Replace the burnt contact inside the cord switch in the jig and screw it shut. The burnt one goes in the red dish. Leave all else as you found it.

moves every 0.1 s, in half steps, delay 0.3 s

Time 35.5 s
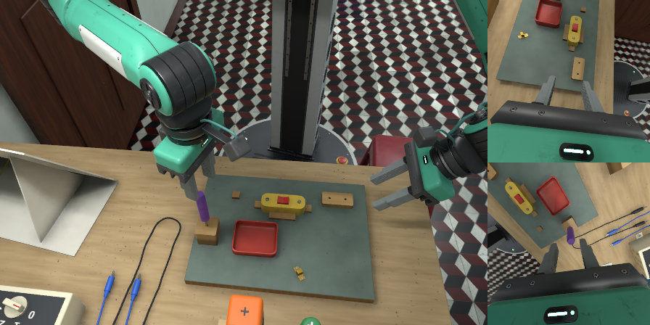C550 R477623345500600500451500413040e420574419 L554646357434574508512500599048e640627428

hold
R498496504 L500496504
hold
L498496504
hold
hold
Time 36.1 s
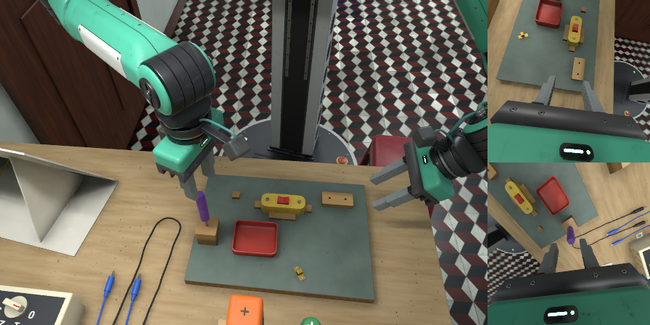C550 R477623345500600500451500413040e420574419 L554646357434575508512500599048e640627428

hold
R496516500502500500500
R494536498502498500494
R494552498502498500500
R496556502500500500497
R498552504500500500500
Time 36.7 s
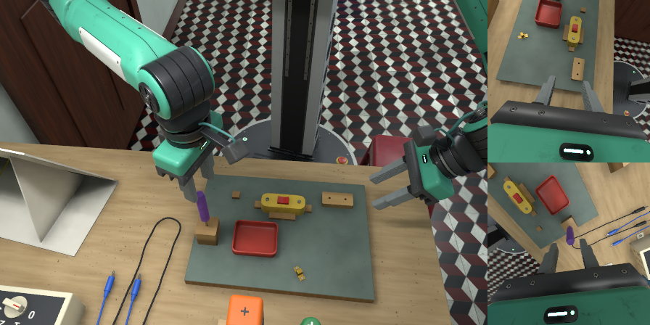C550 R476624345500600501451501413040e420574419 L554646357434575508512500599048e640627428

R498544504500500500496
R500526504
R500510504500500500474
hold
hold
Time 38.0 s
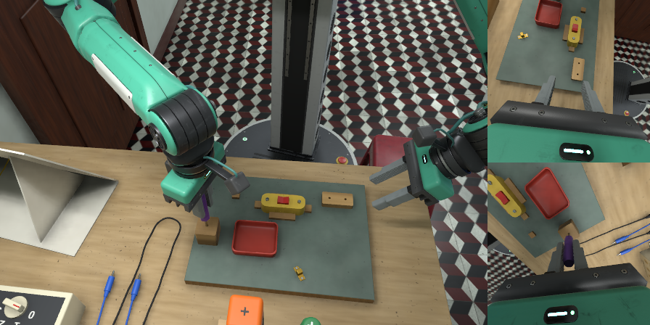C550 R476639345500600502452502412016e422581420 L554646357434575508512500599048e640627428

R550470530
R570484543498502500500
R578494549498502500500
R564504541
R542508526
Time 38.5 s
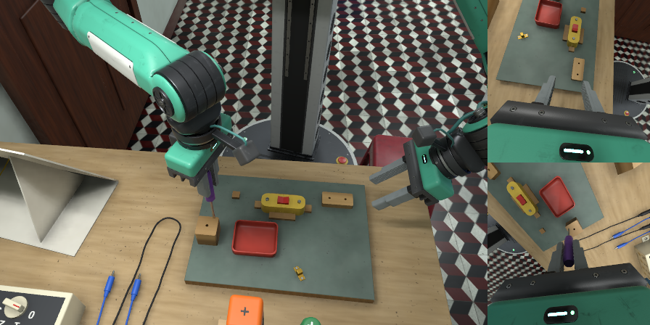C550 R479627347500600501452501412016e422576419 L554646357434575508512500599048e640627428

R518506514
hold
R500498504
hold
R500498504498500500500
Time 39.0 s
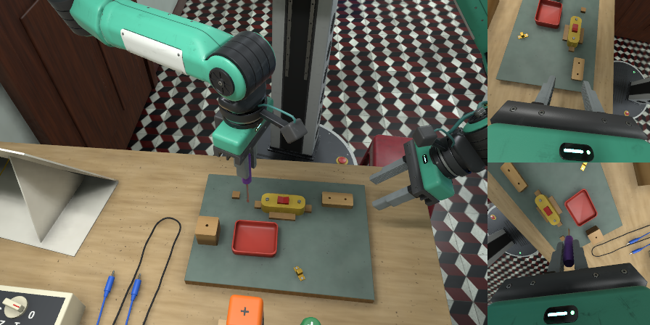C550 R496627356500600500451500413016e426578417 L554646357434575508512500599048e640627428

R498498502
R508502510
R528508522
R540514530500498500500
R542518530
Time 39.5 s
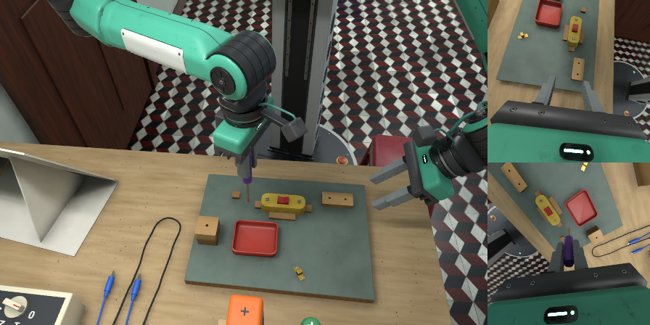C550 R496627357500600499451499413016e426578417 L554646357434575508512500599048e640627428

R530516524500498500500
R512506512
hold
R498498502500500498500
hold
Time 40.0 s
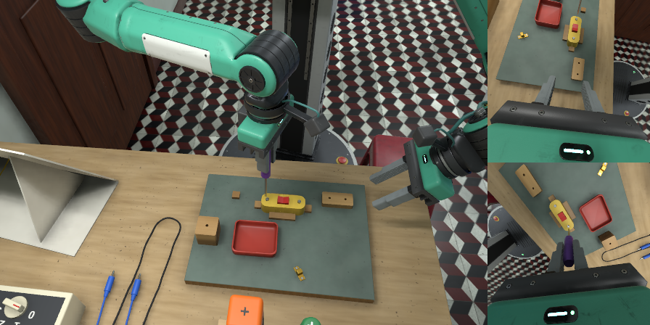C550 R505631363499600499452499412016e429581417 L554646357434575508512500599048e640627428

R500498504
hold
hold
R500498504
hold
hold
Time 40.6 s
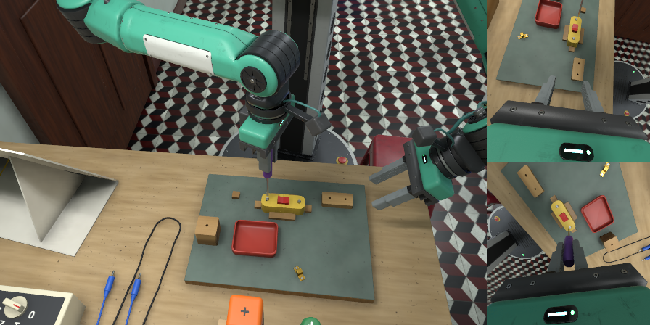C550 R505632363500600500452500412016e429581417 L554646357434575508512500599048e640627428

hold
R498500500500502500500
R498504498
R498506500500502500500
R498506502
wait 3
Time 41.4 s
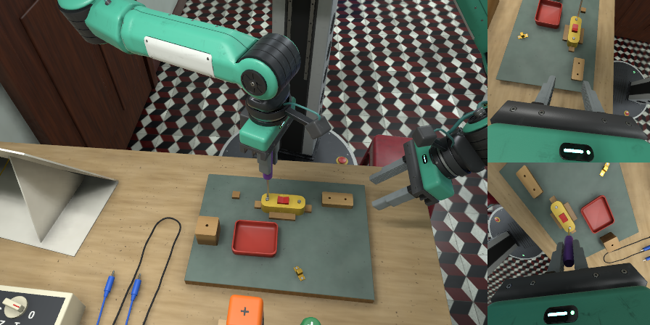C550 R505632362500600500451500413016e430581417 L554646357434575508512500599048e640627428

R498500502
R498498502
hold
R498498500
R498500498
R498500498500496500500
R498500502498480500500
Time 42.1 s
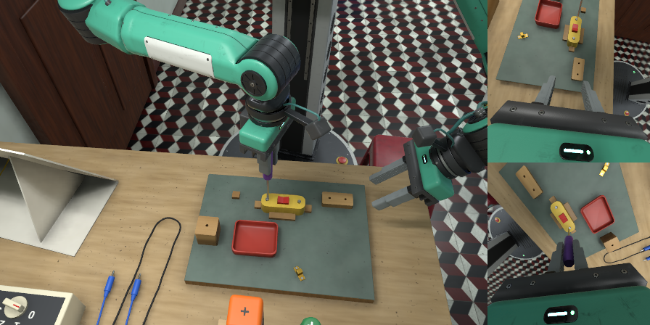C550 R505633362500600500451500413016e430581417 L554646357434575508512500599048e640627428

R500500506498460500500
R500500506500432500500
R498500502500410500500e502492496
R498500502500402500500
R498500502500400500500
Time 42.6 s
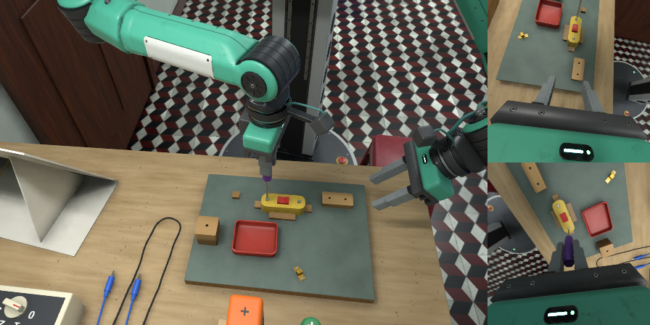C550 R505633362500600499465499406016e430581417 L554646357434575508512500599048e640627428

R498500502500398500500
R500500500500398500500
R500500500500398500500
R500500502500398498500
R498500502500398498500
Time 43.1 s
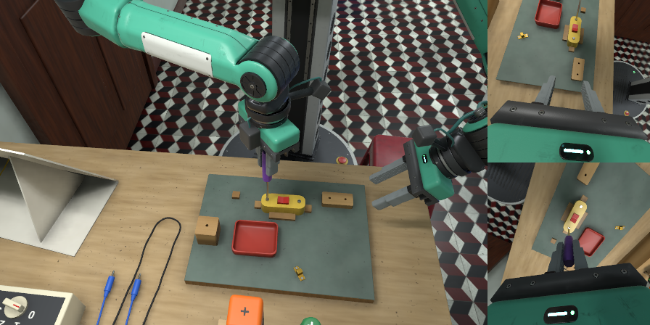C550 R505633362500600500561500421016e429577416 L554646357434575508512500599048e640627428

R500500502498398498500
R500500502498398498500
R500500502498398500500
R500500502500398500500
R500498502500412498500
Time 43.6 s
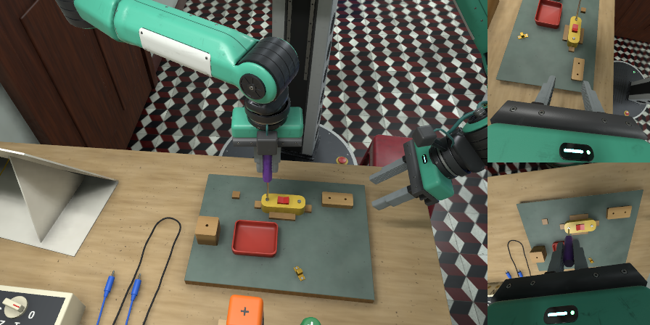C550 R505633362500600500600500505016e429572415 L554646357434575508512500599048e640627428

R500492502500478498500
R500488502498550500500e500508502
R500488504498594500500e502514502
R500496504500612500500
R500498504500616500500
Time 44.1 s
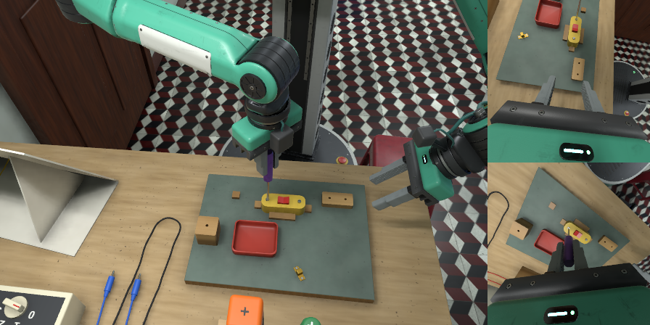C550 R505633362500600501579499562016e429569414 L554646357434575508512500599048e640627428

R500498504500618500500
R500498504500618500500
R500498504500618500500
R500498504500618500500
R500498504500618500500e504524504
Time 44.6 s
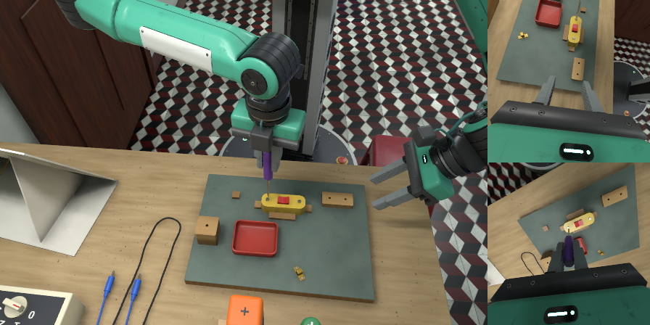C550 R505632362500600500590500456016e429573415 L554646357434575508512500599048e640627428

R500498504500618500500
R500498502500618502500
R500498502500618502500
R500500504498618500500
R498500504498618500500
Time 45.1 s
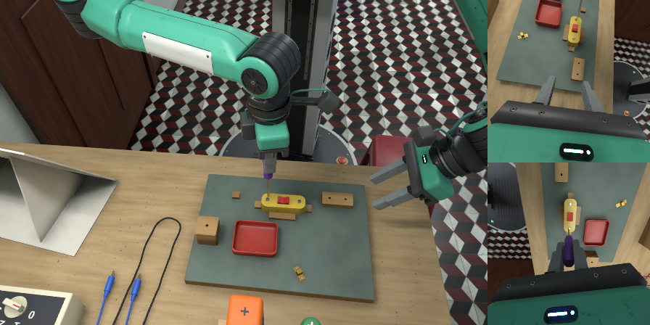C550 R505632362500600500510500401016e429578416 L554646357434575508512500599048e640627428

R498500504500610500500e508528506
R500500504500568500500
hold
R498498502500504500500
hold
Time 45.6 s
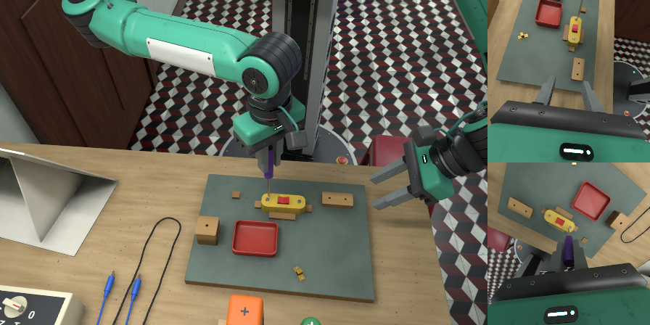C550 R506632363500600500413500451016e431584417 L554646357434575508512500599048e640627428

hold
hold
hold
R498500500500494500500
R498500500500488500500
R496500500
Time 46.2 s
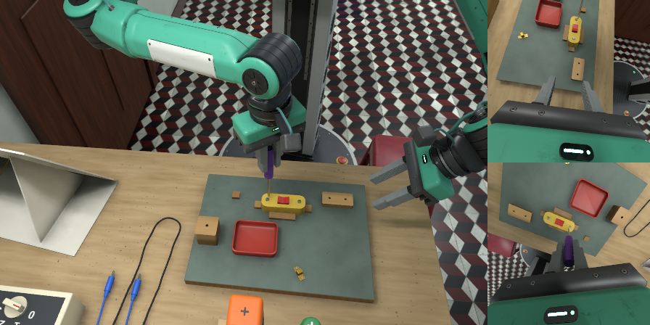C550 R506632363500600500411500455016e431585417 L554646357434575508512500599048e640627428

R496500500
R496500498
R496500498500496500500
R498500502498480500500
R500500506498458500500
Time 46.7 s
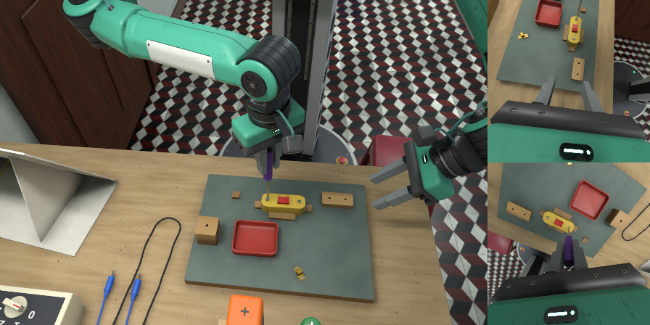C550 R505633362500600500413500450016e431584417 L554646357434575508512500599048e640627428

R500500506500430500500
R500500504500406500500
R500500502500394500500
R498500502500392500500
R498500502500392500500
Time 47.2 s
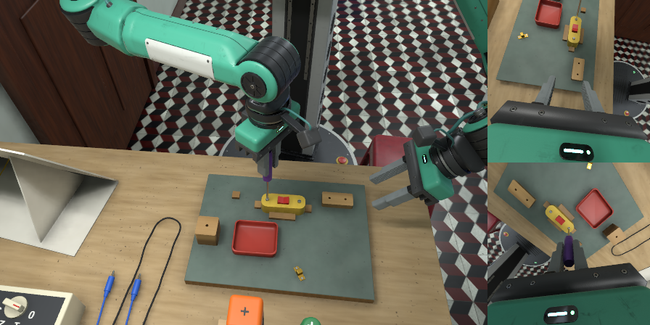C550 R505633362500600500441500420016e430582417 L554646357434575508512500599048e640627428

R498500502500392500500
R498500502500392500500e500492498
R498500502500392500500
R498500502500392500500
R498500502500392500500
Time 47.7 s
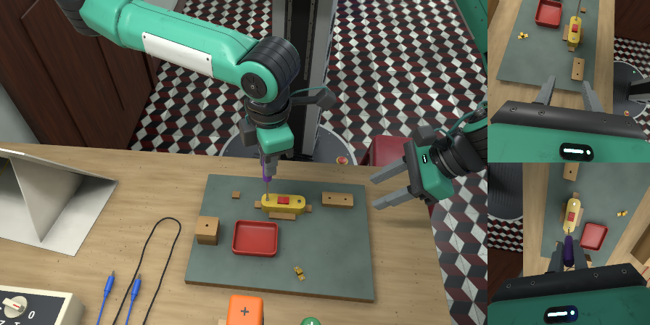C550 R505633362500600500538500408016e429576416 L554646357434575508512500599048e640627428

R498500502498392498500
R498500502498392498500
R500500502500392500500
R500498502500406500500
R500492502498474500500
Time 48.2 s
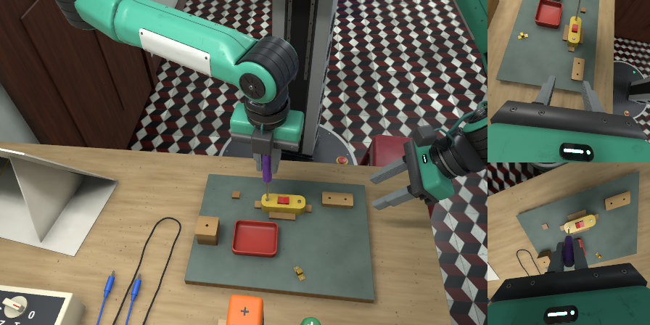C550 R505633362501600500599499485016e429573415 L554646357434575508512500599048e640627428

R500488502498548500500
R500488502500594500500
R500494504500612500500
R500498504500616500500e504518502
R500498502500616500500
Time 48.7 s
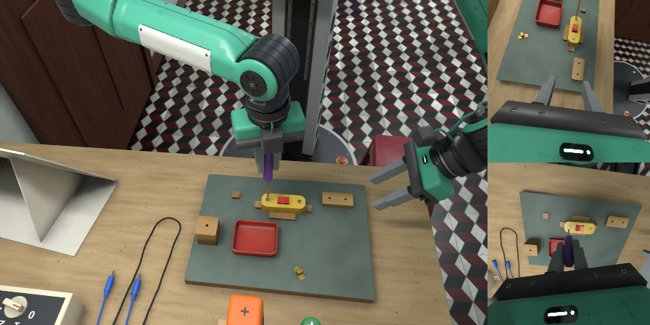C550 R505632362500600500600500506016e429571415 L554646357434575508512500599048e640627428

R500498502500618500500
R500498504500618500500
R500498504500618500500e508524502
R500498504500618502500
R500500504500618502500
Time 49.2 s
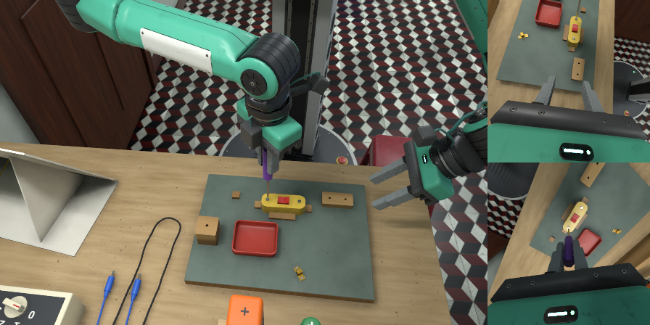C550 R505631362500600500550500413016e429574415 L554646357434575508512500599048e640627428

R500498502498618500500
R500500502498618500500
R500500504500618500500
R500500504500618500500e512530504
R500498502500610502500
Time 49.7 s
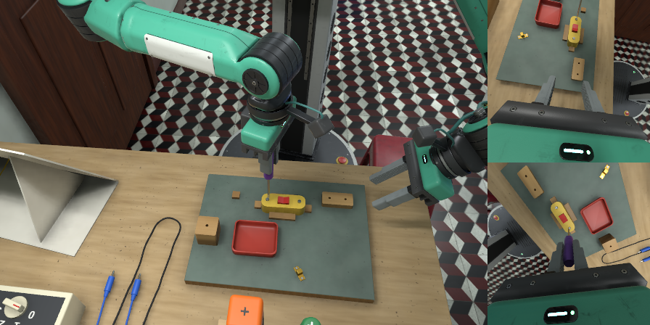C550 R506632362500600500444500417016e430580416 L554646357434575508512500599048e640627428

R500500504500568502500
R498498504500524500500
R498498504
hold
hold
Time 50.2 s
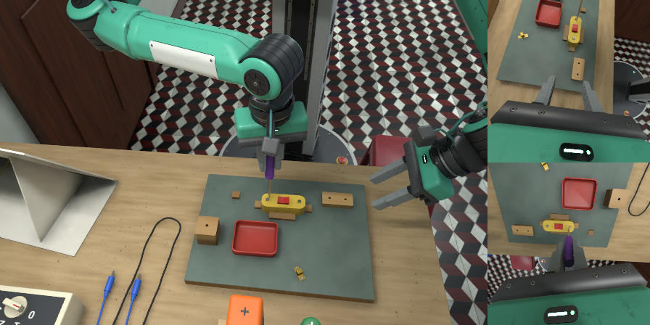C550 R506632362499600500401499488016e432586417 L554646357434575508512500599048e640627428

hold
R498500502500496500500
R496502500500492500500
R494500500498494500500
R494500500
R494500500
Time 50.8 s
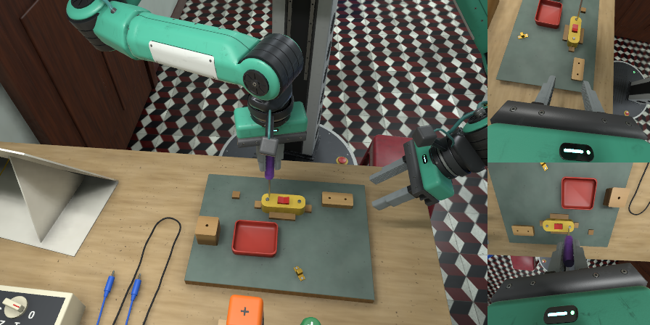C550 R506632362500600500401500488016e432586417 L554646357434575508512500599048e640627428

R496500500500496500500
R500498502500480500500
R502500504500458500500
R500500504500426500500
R498500504500398500500
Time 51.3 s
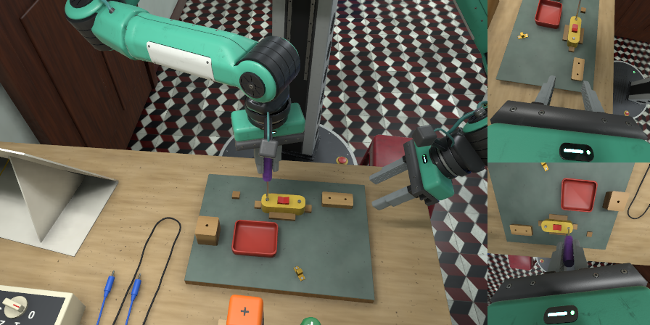C550 R505633361500600500401500485016e431586418 L554646357434575508512500599048e640627428

R498500504500386498500
R498500502500382500500
R498500502500382500500
R498500502500382500500
R498500502498382500500
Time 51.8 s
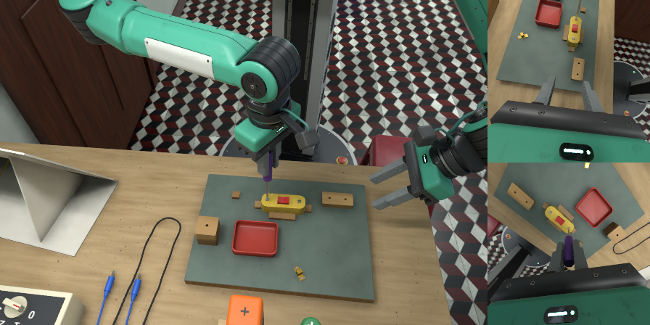C550 R505633362500600500439500421016e430581417 L554646357434575508512500599048e640627428

R498500502498382500500e500490498
R498500502498384500500
R498502502500384500500
R498500502500382500500
R498500502498382500500
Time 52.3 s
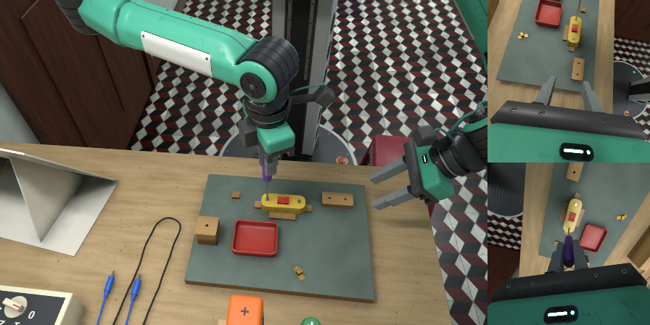C550 R505633362501600500545500411016e429576415 L554646357434575508512500599048e640627428

R500500502498382500500
R500500502498382500500
R500500502498382500500
R500498502500396500500
R500492502500468500500
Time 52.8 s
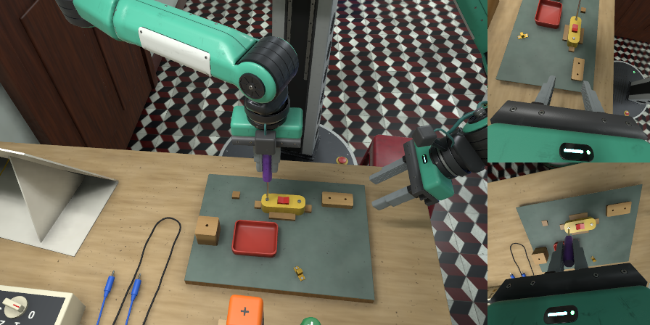C550 R505633362501600501600499500016e429571415 L554646357434575508512500599048e640627428

R500488502500548500500
R498488502498594500500e500512502
R498494504500612500500
R500498504500616500500
R502498502500616500500
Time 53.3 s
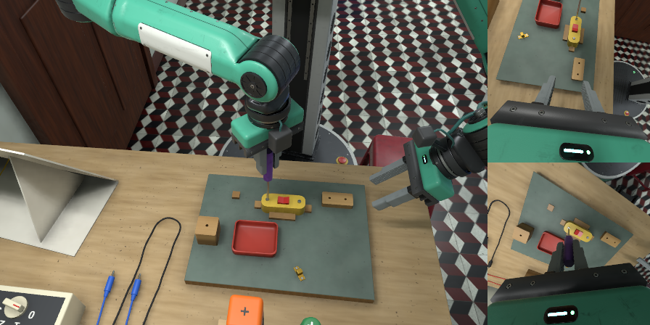C550 R505632362500600501589500546016e429569414 L554646357434575508512500599048e640627428

R502498504500618500500
R500498504500618500500
R498498504500618500500
R498498502500618500500
R500498502500618502500e506524504
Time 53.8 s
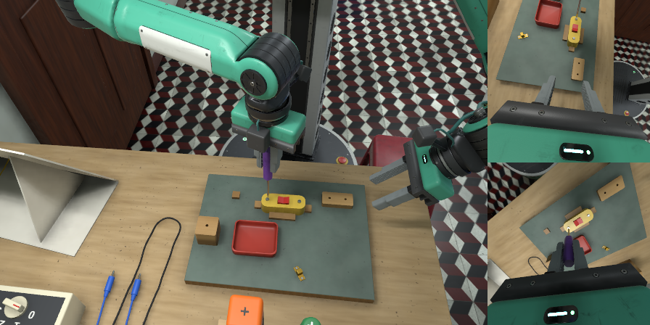C550 R505631362500600500582500443016e429573415 L554646357434575508512500599048e640627428

R500500504500618502500
R500500504500618500500
R500498504498618500500
R500500504500618502500
R500500502500610502500
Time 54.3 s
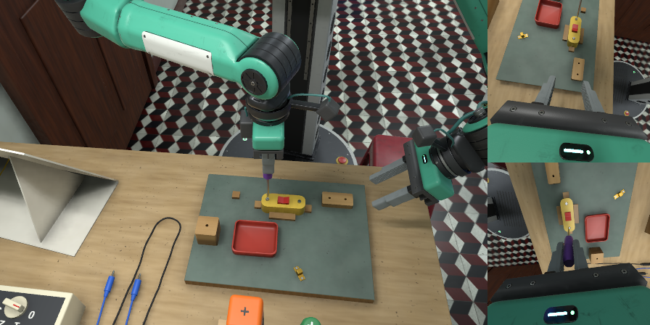C550 R505632362500600500484500401016e430578416 L554646357434575508512500599048e640627428

R500500502500568500500
R500498502498524500500
hold
R498498504
hold
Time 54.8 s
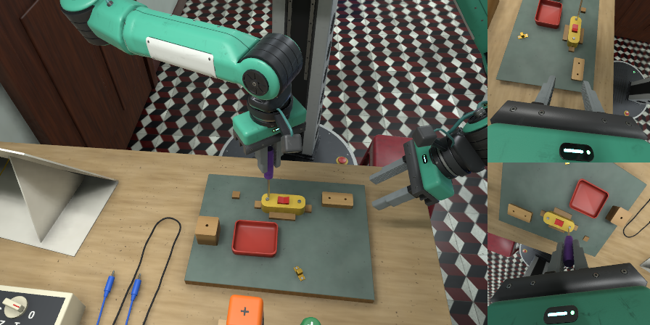C550 R505632362500600500411500454016e431582417 L554646357434575508512500599048e640627428

R498500502500496500500
R496502500502492498500
hold
R496500500500498500500
R496500500
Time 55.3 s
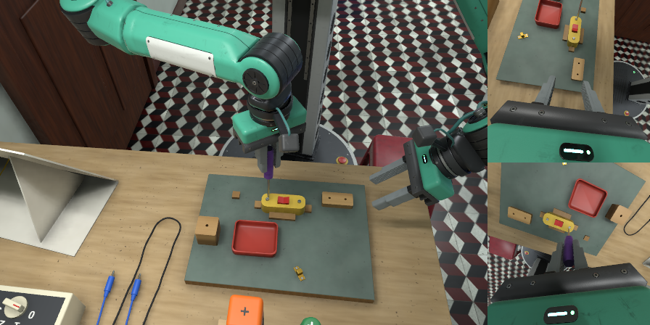C550 R505632362499600500410499457016e431582417 L554646357434575508512500599048e640627428

R496500498498496500500
R498500502498480500500
R500502506500460500500
R500500504500430500500
R500500504500404500500
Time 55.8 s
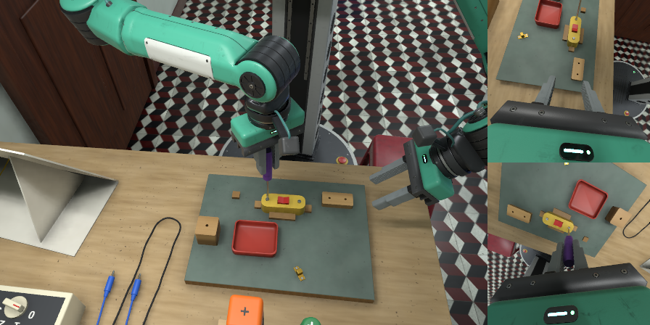C550 R505632361500600500411500454016e430582417 L554646357434575508512500599048e640627428

R500500504500394500500
R498500502500392500500e500490498
R498500502500392498500
R498502502500392500500
R498502502500392500500
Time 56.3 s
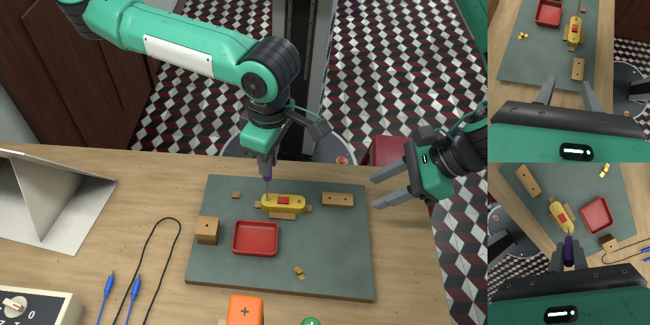C550 R505633362500600500463500407016e430578416 L554646357434575508512500599048e640627428

R498502502500392500500
R498502502500392500500
R498502502498392500500
R498502502498392500500
R498500502500392500500
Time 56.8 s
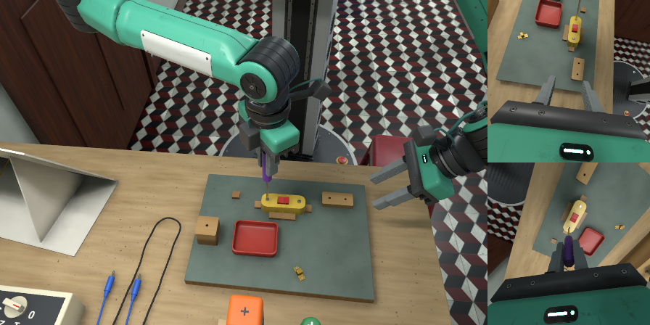C550 R505633362500600500551500414016e429574415 L554646357434575508512500599048e640627428

R498500502500392500500
R498498502498406500500
R498494502498474500500
R500488502500550500500
R500488502500594502500e506514500
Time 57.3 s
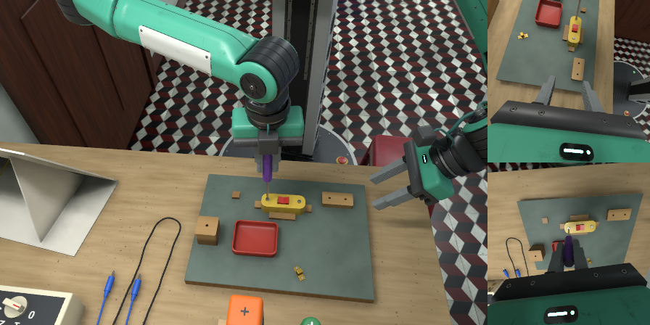C550 R505633362500600501600500510016e429570414 L554646357434575508512500599048e640627428

R500494504500610502500e504518502
R500498504500616500500
R500498502498618500500
R500498502500618500500
R500498504500618500500
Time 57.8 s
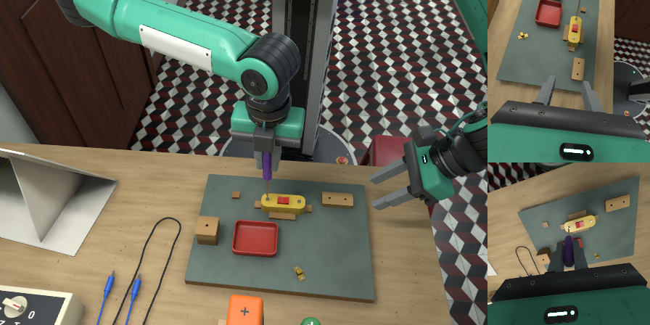C550 R505631362500600500595500469016e429571415 L554646357434575508512500599048e640627428

R500498504500618500500
R500498504498618500500
R500498502500618500500
R500500502500618500500e510526502
R500500502500618502500
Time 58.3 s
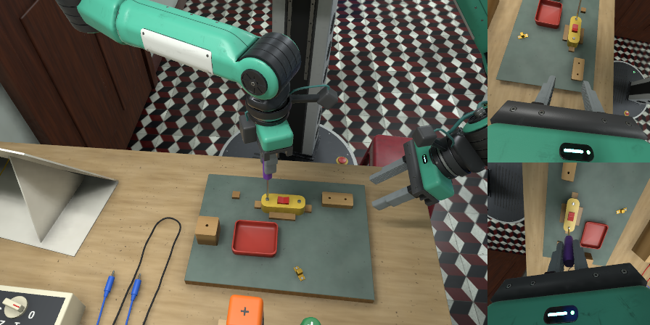C550 R505631362500600500513500401016e429575415 L554646357434575508512500599048e640627428

R500500504500618502500
R500498504498618500500
R500500504500610500500
R500500502500568500500
hold
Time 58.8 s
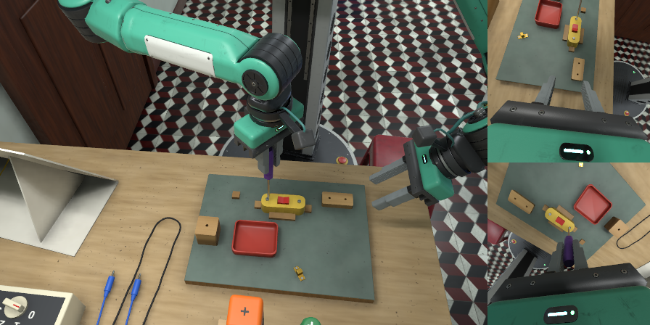C550 R505632362500600500423500436016e431581416 L554646357434575508512500599048e640627428

R498498504500504500500
hold
hold
hold
R500498502
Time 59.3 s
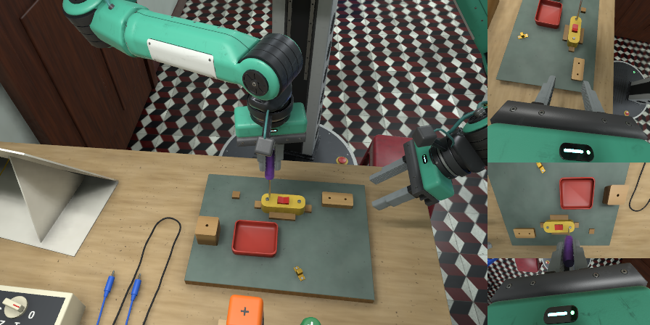C550 R506632362500600500400500495016e431584417 L554646357434575508512500599048e640627428

R498500502500496500500
R498502502500490500500
R496502502500490500500
R494500500
R494500500
R494500500
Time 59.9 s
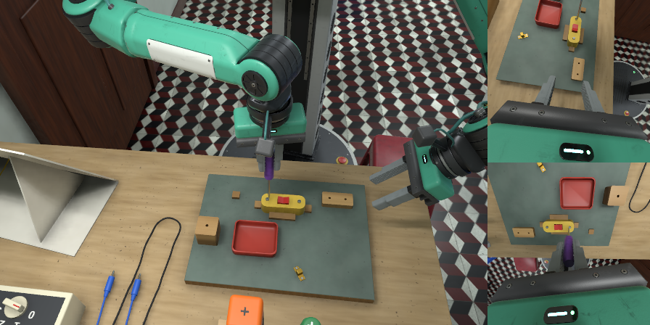C550 R506632362500600500400500493016e431584417 L554646357434575508512500599048e640627428

R496500502498490500500
R500502504498470500500
R502500504500442500500
R502500504500410500500
R500500502500390500500
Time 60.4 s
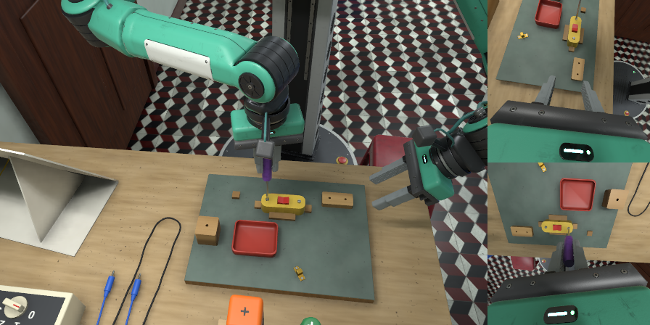C550 R505633361500600500401500486016e430583417 L554646357434575508512500599048e640627428

R498502502500382500500e500486496
R498502502500382500500
R498502504500382500500
R498502502500382500500
R498502502500382500500
